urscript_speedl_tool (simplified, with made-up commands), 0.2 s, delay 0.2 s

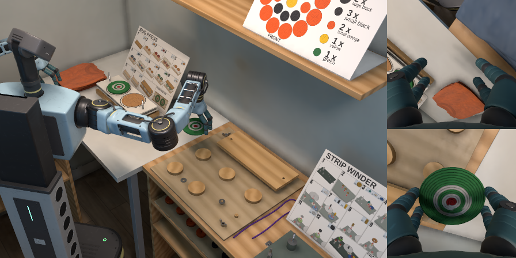R 20 1117 1417, 0 100 0, -88 0 47, 101, tips 18 -58 131, 19 60 131, -19 60 132, -19 -58 131. L -656 1097 1702, 31 95 -3, -93 31 19, 77, tips 19 47 131, 19 -47 131, -19 -47 131, -19 47 131. Base. Camera 1257, 1 63 78, 100 -1 0

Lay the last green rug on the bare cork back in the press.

right: speedl(in_tool([-0.113, 0.221, -0.003, 0.01, 0.01, -0.70]), a=5)
right: rq_move(58)
right: set_thumb([0.000, 0.000, 0.000])
right: set_index([0.000, 0.000, 0.000])
right: set_middle([0.000, 0.000, 0.000])
right: set_ring([0.000, 0.000, 0.000])
left: speedl(in_tool([0.000, 0.000, 0.000, 0.00, 0.00, 0.00]), a=5)
left: rq_move(79)
left: set_thumb([0.000, 0.000, 0.000])
left: set_index([0.000, 0.000, 0.000])
left: set_middle([0.000, 0.000, 0.000])
left: set_ring([0.000, 0.000, 0.000])
set_base([0.000, 0.000, 0.00])
